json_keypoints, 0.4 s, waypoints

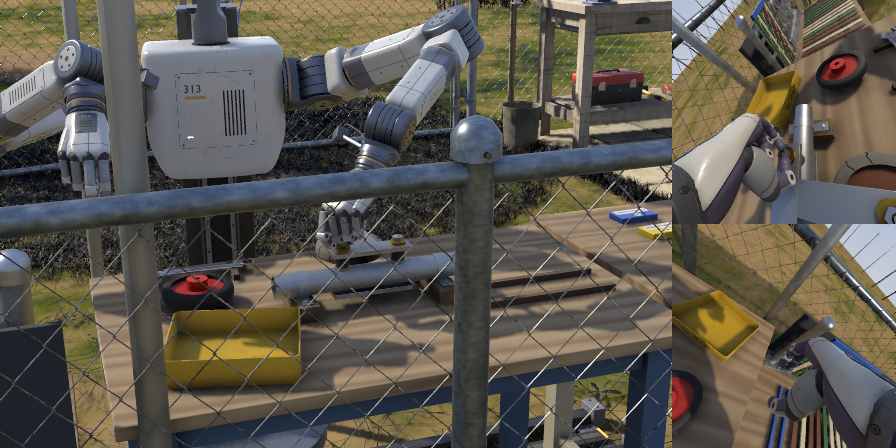R 604 -208 222, 0 0 -100, 100 -1 0, 48, tips 15 15 124, 24 78 125, 6 79 125, -10 40 66, -21 39 60. L 591 177 103, 0 0 -100, -58 81 0, 4, tips 18 -33 106, 18 -60 107, 7 -45 63, -10 -41 56, -22 -41 51. Base. Camera 2090 -86 651, -94 16 -31, 17 98 -2
{"right": {"points": [604.1, -208.1, 341.9, 569.8, -207.9, 222.0, 638.2, -208.4, 221.9], "thumb": [15.1, 15.1, 124.1], "index": [23.6, 78.2, 125.3], "middle": [6.0, 78.8, 125.1], "ring": [-10.1, 40.0, 66.4], "little": [-21.3, 39.0, 59.6]}, "left": {"points": [590.7, 177.1, 222.6, 583.8, 187.0, 102.6, 597.9, 167.4, 102.6], "thumb": [17.7, -33.1, 105.7], "index": [18.2, -60.1, 107.2], "middle": [6.7, -44.5, 63.0], "ring": [-9.5, -41.3, 56.3], "little": [-21.7, -41.3, 51.3]}, "base": [0.0, 0.0, 0.000]}

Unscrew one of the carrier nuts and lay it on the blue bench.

{"right": {"points": [604.2, -208.5, 341.4, 569.8, -208.3, 221.4, 638.4, -208.8, 221.4], "thumb": [15.3, 14.8, 124.2], "index": [23.6, 78.4, 125.3], "middle": [5.9, 78.8, 125.1], "ring": [-10.1, 40.1, 66.6], "little": [-20.6, 39.1, 59.7]}, "left": {"points": [589.3, 176.7, 222.3, 580.7, 181.3, 102.3, 598.3, 171.8, 102.4], "thumb": [18.5, -38.3, 103.4], "index": [19.2, -54.5, 104.4], "middle": [6.7, -44.6, 62.9], "ring": [-10.1, -42.4, 55.7], "little": [-21.4, -41.3, 51.2]}, "base": [-0.1, 0.2, 0.000]}
